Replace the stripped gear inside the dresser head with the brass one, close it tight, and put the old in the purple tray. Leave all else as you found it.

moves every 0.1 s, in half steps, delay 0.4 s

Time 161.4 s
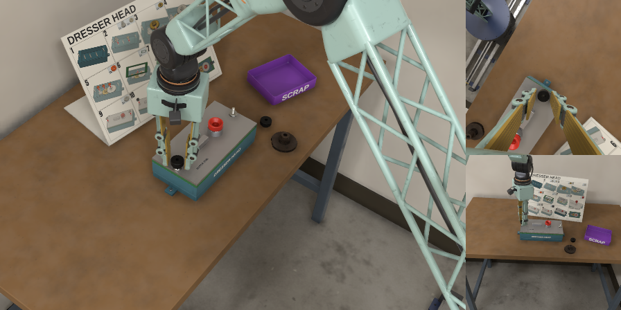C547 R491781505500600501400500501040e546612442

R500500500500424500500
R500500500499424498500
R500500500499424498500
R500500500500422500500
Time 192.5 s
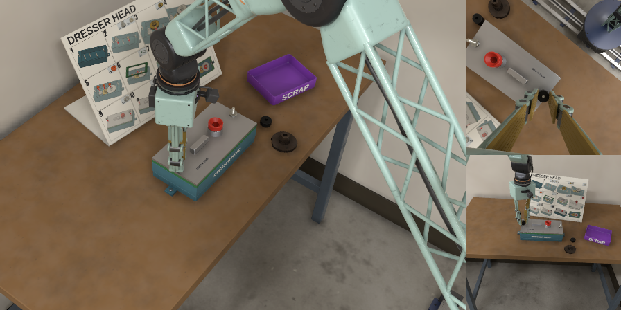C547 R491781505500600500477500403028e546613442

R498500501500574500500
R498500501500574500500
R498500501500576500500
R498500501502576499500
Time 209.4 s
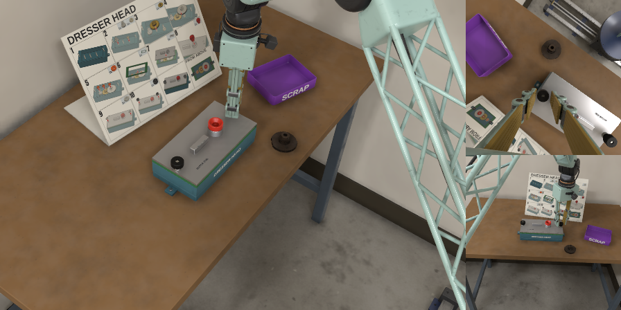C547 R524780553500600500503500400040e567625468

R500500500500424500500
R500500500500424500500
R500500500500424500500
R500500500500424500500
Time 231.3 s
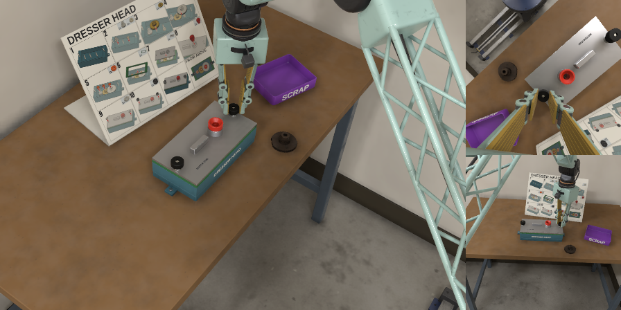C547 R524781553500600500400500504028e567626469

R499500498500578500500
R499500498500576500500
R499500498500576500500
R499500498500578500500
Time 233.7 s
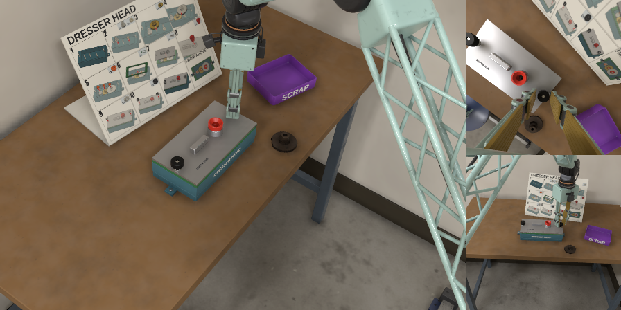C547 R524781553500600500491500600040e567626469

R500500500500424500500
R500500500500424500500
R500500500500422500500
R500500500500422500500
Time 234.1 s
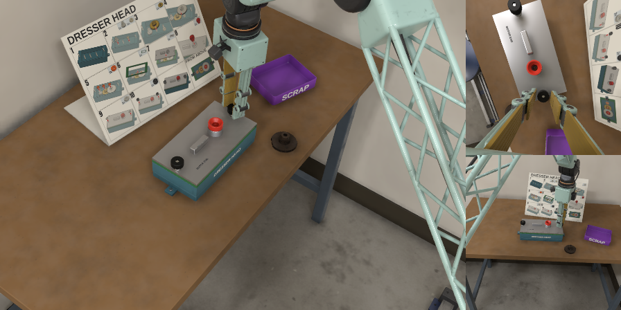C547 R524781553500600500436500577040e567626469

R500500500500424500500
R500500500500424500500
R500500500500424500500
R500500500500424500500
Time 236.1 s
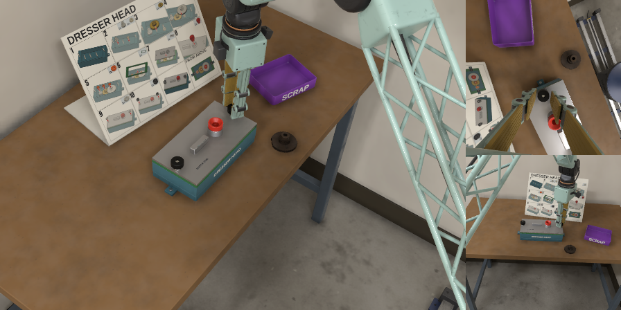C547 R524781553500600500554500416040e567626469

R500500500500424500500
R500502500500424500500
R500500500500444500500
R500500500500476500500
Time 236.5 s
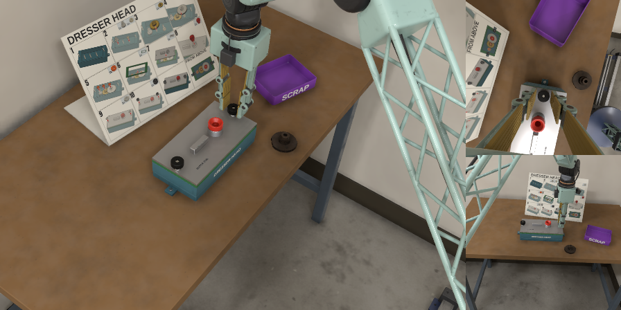C547 R524781553500600500592500461040e567626469

R500500500
hold
R500500500500500500460
hold
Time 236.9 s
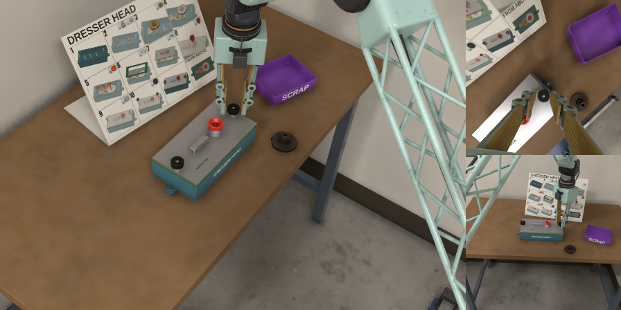C547 R524781553500600500600500508040e567626469

hold
hold
hold
hold
hold
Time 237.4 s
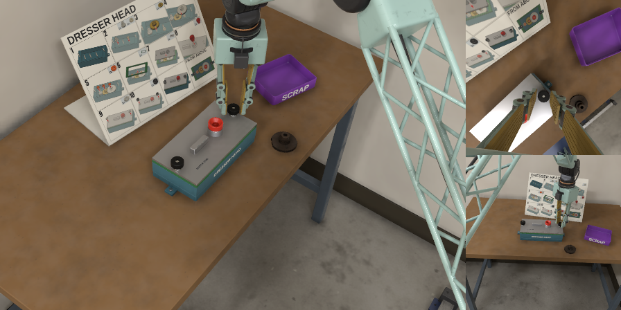C547 R524781553500600500600500509029e567626469

R500500500500522500500
R500500500500552500500
R500500500500570500500
R500500500500574500500
R500500500500574500500
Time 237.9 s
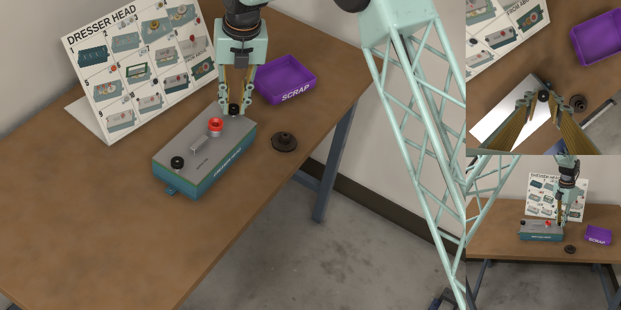C547 R524781553500600500600500507028e567626469

R500500500500574500500
R500500500500574500500
R500500500500574500500
R500500500500574500500
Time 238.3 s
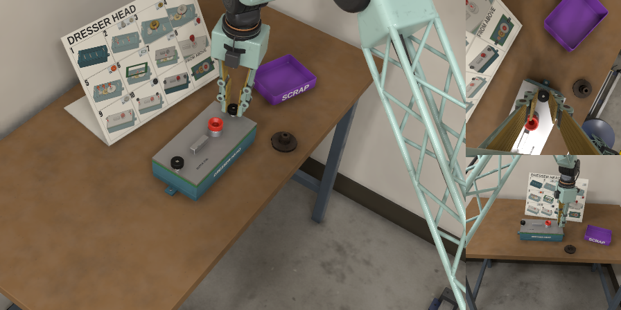C547 R524781553500600500589500455028e567626469

R500500500500574500500
R500500500500574500500
R500500500500574500500
R500500500500574500500
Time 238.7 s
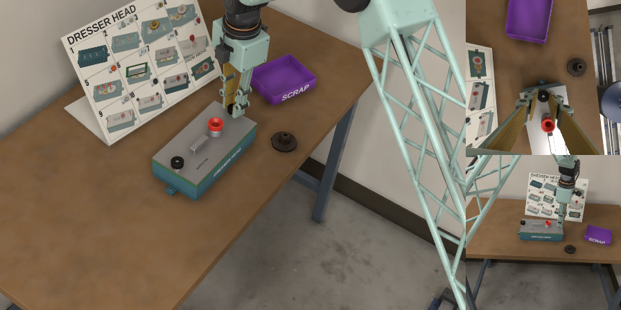C547 R524781553500600500550500413028e567626469

R500500500500574500500
R500500500500574500500
R500500500500574500500
R500500500500574500500
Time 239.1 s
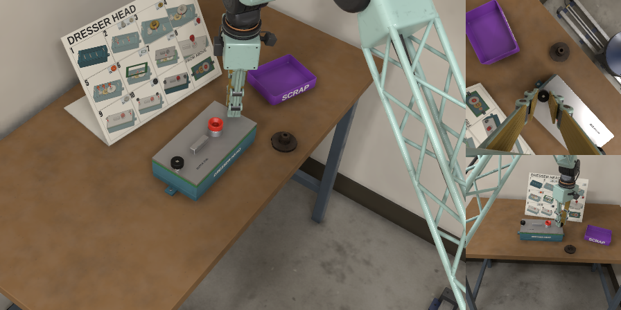C547 R524781553500600500494500400028e567626469

R500500500500574500500
R499500498500574500500
R499500498500574500500
R500500500500574500500
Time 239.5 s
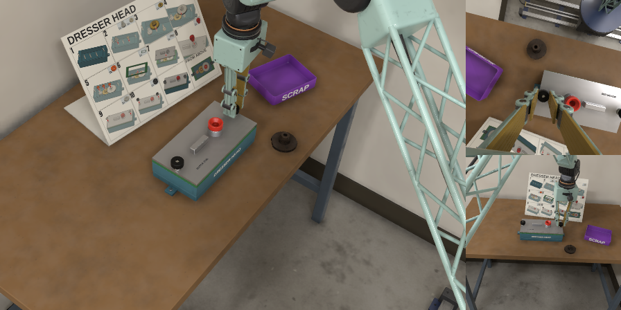C547 R524781553500600500440500420028e567626469

R500498500500574500500
R500498500500574500500
R499500498500574500500
R499500498500574500500
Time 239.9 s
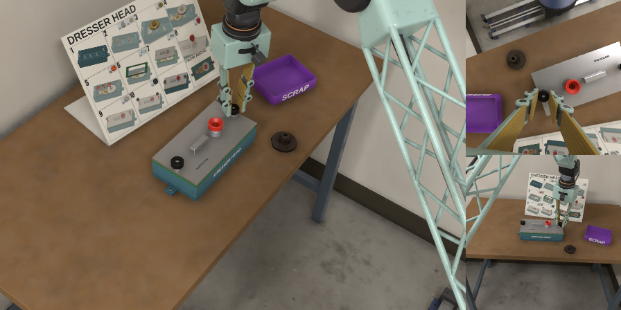C547 R524781553500600500406500466028e567626469

R499498498500576500500
R500498500500576500500
R500498500500574500500
R499498498500574500500
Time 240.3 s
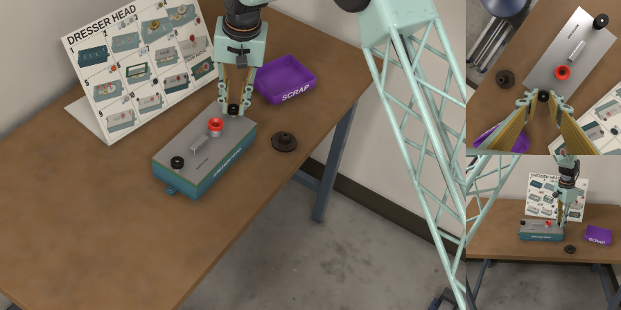C547 R524781553500600500403500523028e567626469

R499498498500574500500
R499498498500574500500
R499498498500574500500
R499498498500574500500
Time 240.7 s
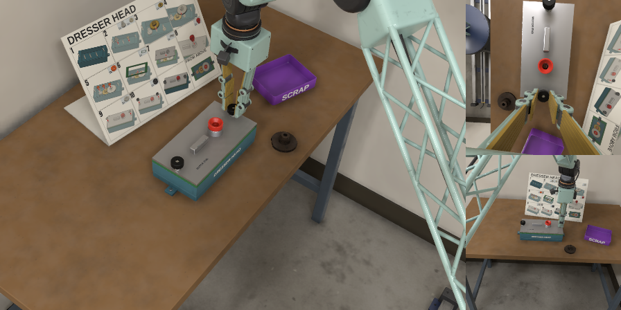C547 R524782553500600500432500573028e567626469

R500498500501576502500
R500498500501556502500
R499498498500526500500
R500500500500492500500
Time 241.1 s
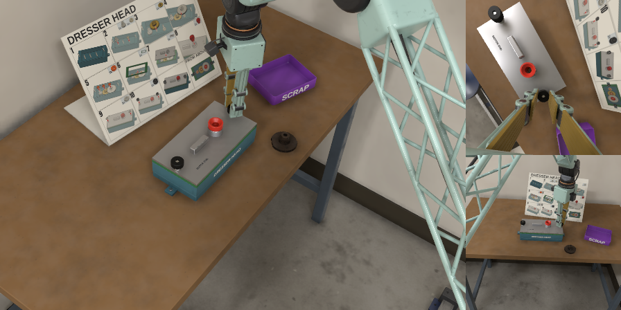C547 R524782553500600500482500598028e567626469

R500500500500486500500
hold
hold
hold
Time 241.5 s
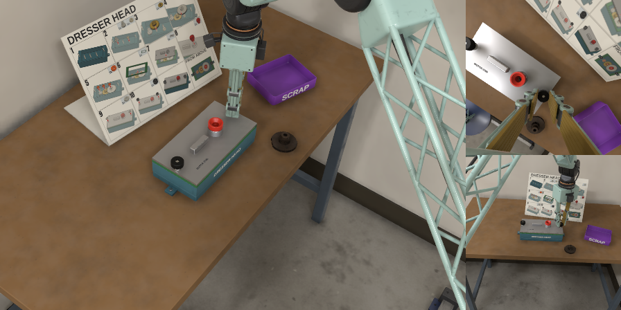C547 R524782553500600500512500599029e567626469

R500500500500496500519
hold
hold
R500500500500498500500
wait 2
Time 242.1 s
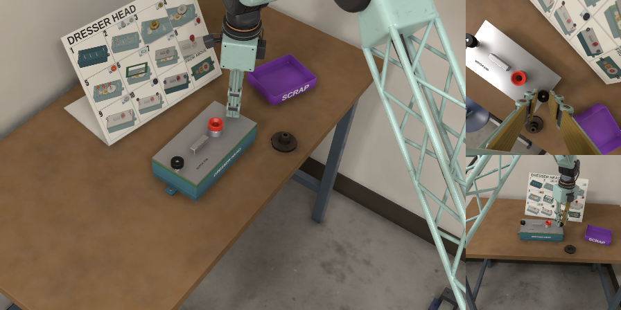C547 R524782553500600500508500600028e567626469

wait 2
R500480500
R504462499500496500492
R518456497500474500500
R535466494500452500500
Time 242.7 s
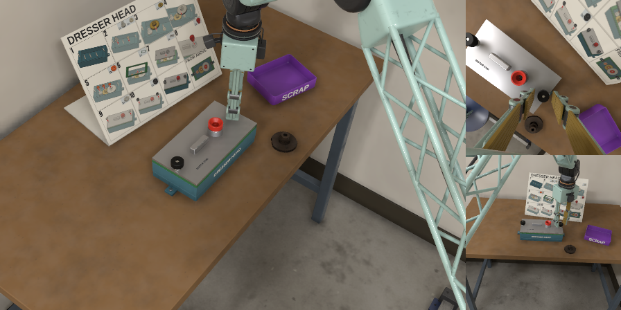C547 R524782553500600500507500600048e567626469

R565484487499444498500
R590500484499442498500
R597520483499442498500
R597534483499444498500
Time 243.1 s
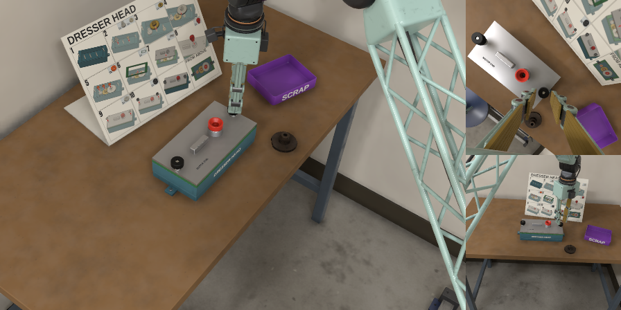C547 R527774552500600501493499600040e571620466

R585546484499444498500
R569554486499442498500
R543554491499442498500
R524544495499446496500
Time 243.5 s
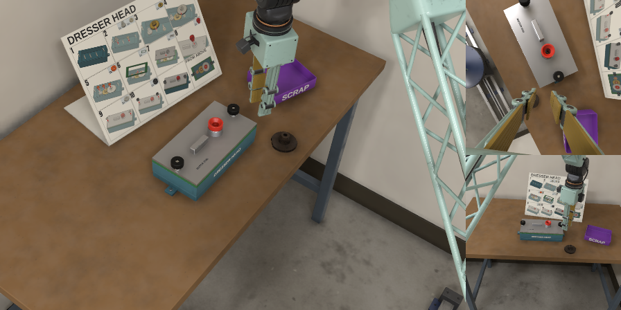C547 R546776549500600501451499587040e582614466

R509524498499468496500
hold
R500500500500500500500
R500500500500500500500
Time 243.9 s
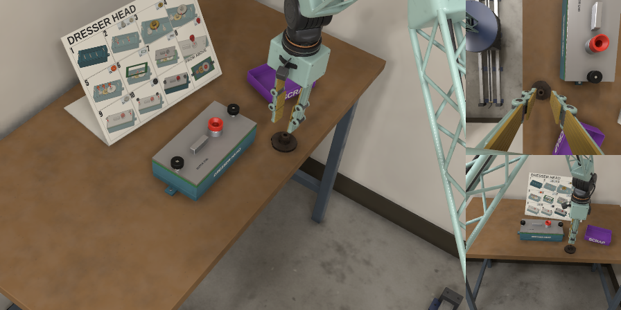C547 R559787546499600500418499557040e586617470

hold
R498502501
R500516500
R499530498
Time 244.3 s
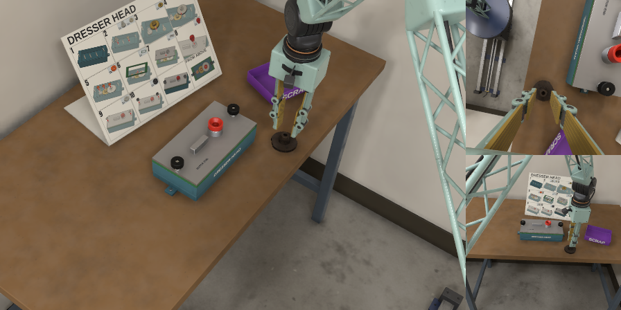C547 R560789546500600500413500549040e586618470

R500532500
R500524500
R500512500
hold
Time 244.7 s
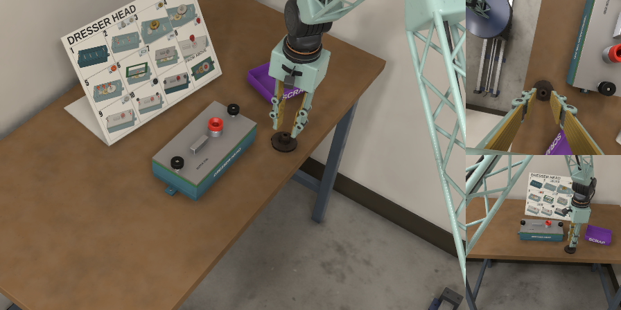C547 R560792546500600500413500549040e586620472

hold
R500500500500502500469
hold
hold
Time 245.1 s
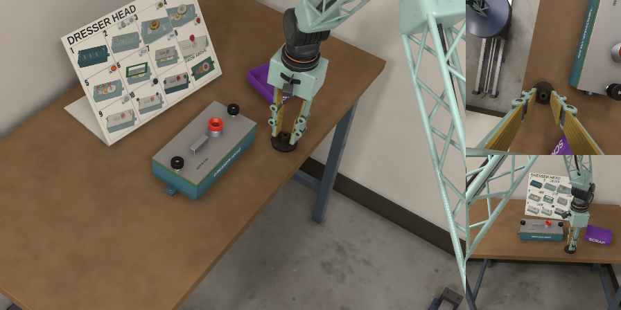C547 R560796546500600500413500549040e585622473

hold
hold
hold
hold
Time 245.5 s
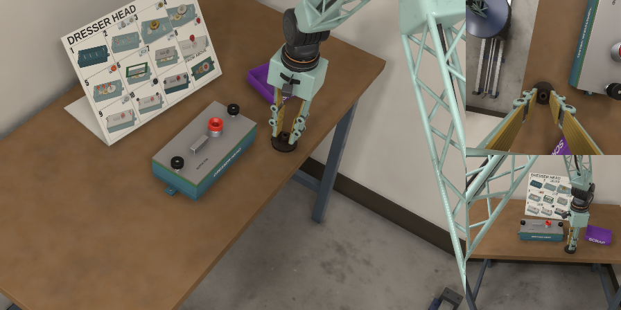C547 R560796546500600500413500550023e585622473

hold
R500494500
R500484503
R501462514
R499446533
R499442560
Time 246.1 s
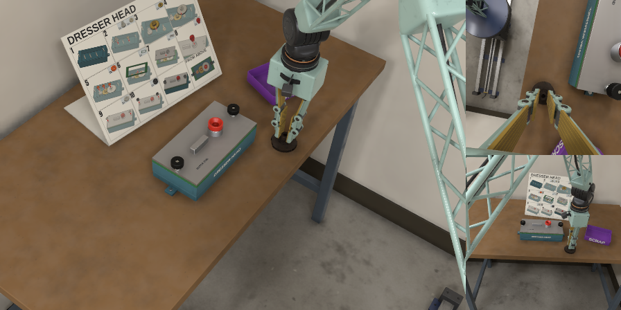C547 R560796546500600500413500550021e585622473

R499450580
R499460590
R500468594
R500476597
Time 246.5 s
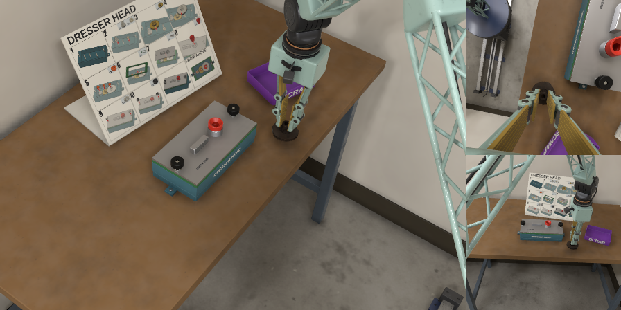C547 R560786553500600500413500550021e587620473

R500482597
R498490598
R500498597
R499510590
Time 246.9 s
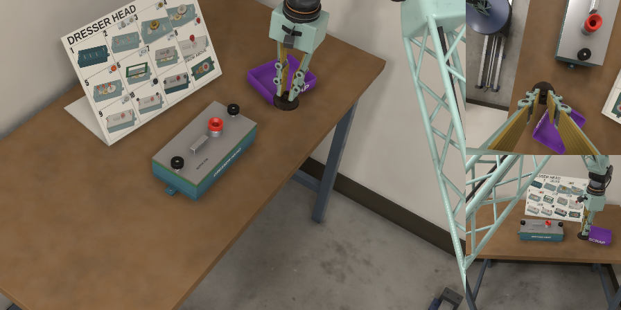C547 R560778574500600497413502550021e588630480

R500520577
R499528553
R500530530
R499520513
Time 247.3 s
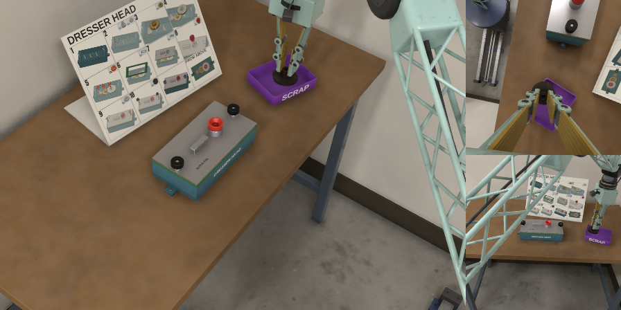C547 R560777594500600497413502550021e589648491

hold
hold
hold
R499516498
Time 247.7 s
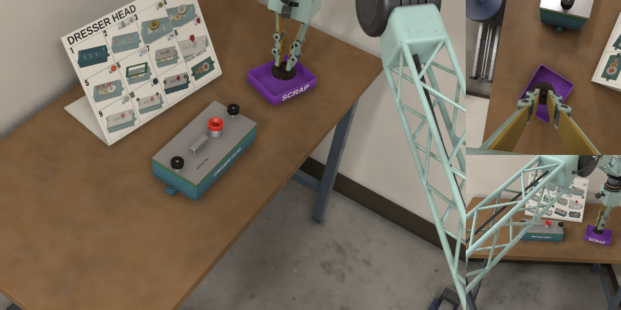C547 R560783603500600499413500550021e589658496

R500534500
R498544501
R500540500
R500530500
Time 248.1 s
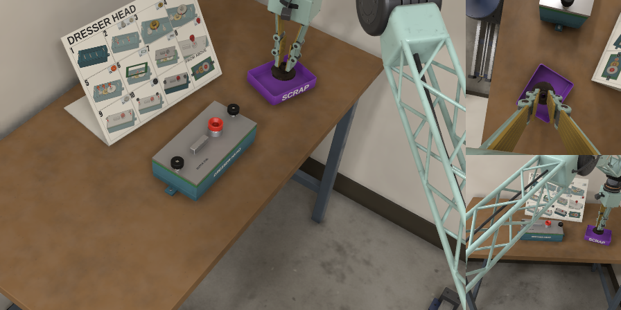C547 R560784602500600500413500550021e589658496

R500524500503500500524
R500510500
R500500500500500500500
R500498500
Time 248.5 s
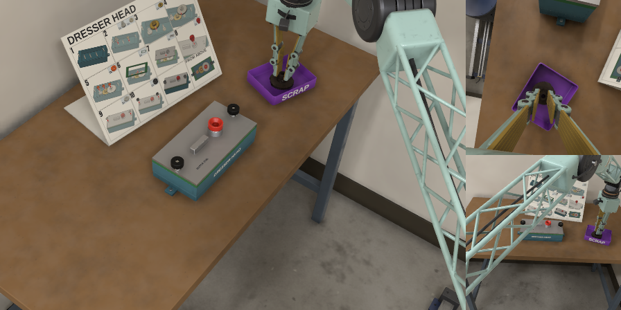C547 R560794602500600500413500550021e588663498

hold
hold
hold
hold
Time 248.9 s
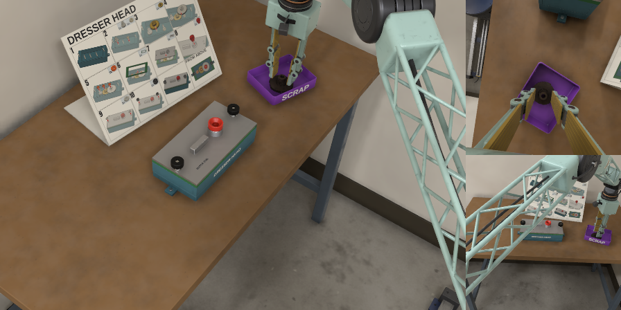C547 R560795603500600500413500550045e588663498

R500476500
R500448500500500500540
R502420496500500500540
R503408490500500500540
R507404475497500500540
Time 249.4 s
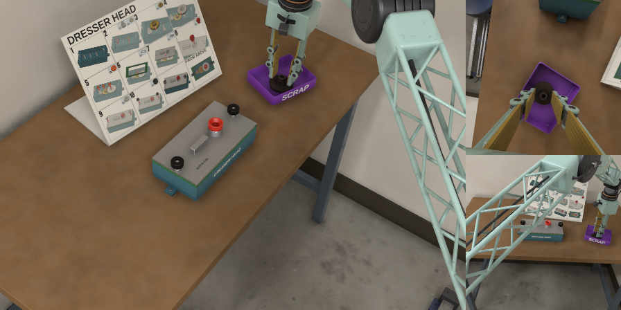C547 R560793603500600500413500550045e588662497

R512408459497500500540
R518424440497500500540
R521434425497500500540
R524446418497500500540
